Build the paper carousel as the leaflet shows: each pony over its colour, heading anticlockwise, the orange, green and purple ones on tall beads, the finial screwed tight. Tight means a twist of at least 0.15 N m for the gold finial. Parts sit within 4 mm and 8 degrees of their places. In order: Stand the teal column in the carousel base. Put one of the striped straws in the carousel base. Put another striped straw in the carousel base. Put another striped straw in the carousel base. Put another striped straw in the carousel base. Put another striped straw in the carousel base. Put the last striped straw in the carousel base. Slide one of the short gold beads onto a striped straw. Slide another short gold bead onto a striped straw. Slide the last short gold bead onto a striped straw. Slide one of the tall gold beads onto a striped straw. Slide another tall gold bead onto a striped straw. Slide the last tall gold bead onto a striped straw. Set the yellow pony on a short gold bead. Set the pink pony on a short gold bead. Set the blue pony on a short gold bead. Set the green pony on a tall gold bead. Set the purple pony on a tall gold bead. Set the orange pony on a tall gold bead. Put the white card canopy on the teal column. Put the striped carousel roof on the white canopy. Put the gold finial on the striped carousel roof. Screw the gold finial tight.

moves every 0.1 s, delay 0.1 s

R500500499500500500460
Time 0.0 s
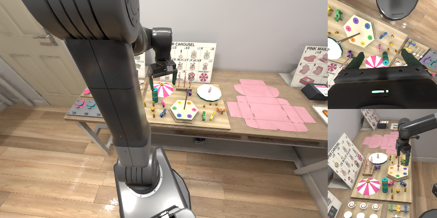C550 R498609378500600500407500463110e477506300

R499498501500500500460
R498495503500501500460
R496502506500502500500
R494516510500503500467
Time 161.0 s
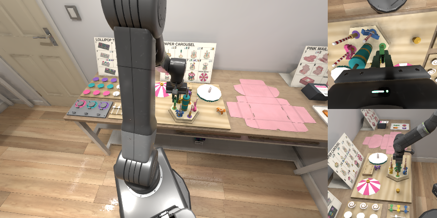C550 R516642382500600500401500511012e486515327

hold
R499501499
hold
hold
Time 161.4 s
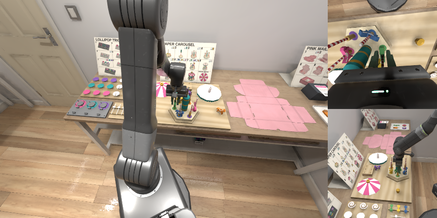C550 R516646382500600500401500511022e487516330

hold
hold
R500486499
R500472499
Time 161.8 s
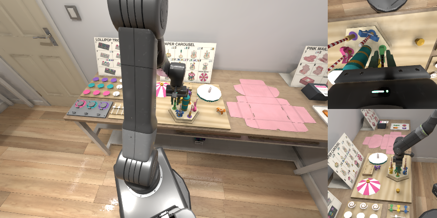C550 R516646382500600500401500511022e487516330

R499459499
R500454501500499500500
R505459508500496500500
R511471516500493500505
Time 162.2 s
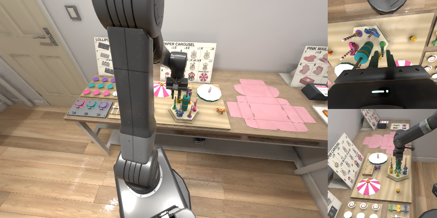C550 R516631382500600500401500511022e484512319

R520486529500488500500
R527498540500484500500
R530508545500482500500
R530513545500480500500
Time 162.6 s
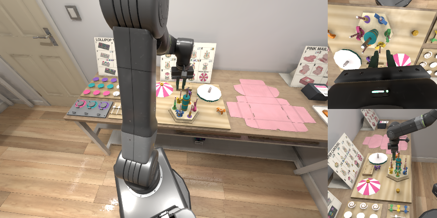C550 R525623394500600500400500494022e488514325

R530516543500479500500
R529518542500480500500
R527522540501483499500
R524526536501486499500
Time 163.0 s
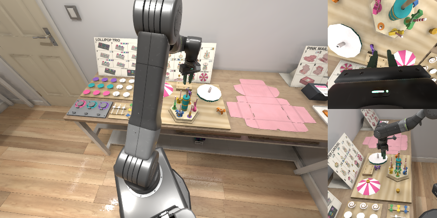C550 R538630413500600499407499465027e497526343

R516531524501491500500
R508534512501496500500
R503531503
R500525500
